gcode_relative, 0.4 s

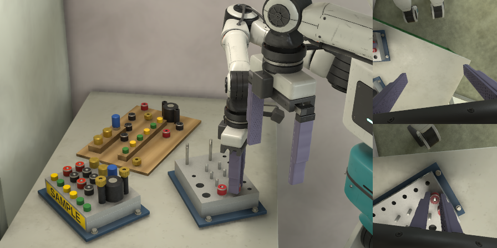R 338 -243 74, 0 0 -100, 69 72 0, 21. L 437 57 344, 0 0 -100, 0 100 0, 128. Base. Camera 946 826 894, -36 -80 -47, -91 40 1

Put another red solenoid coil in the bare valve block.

T1 G91 G1 X0.4 Y0.2 Z1.6 A0.0 B0.0 C0.0 S36.0
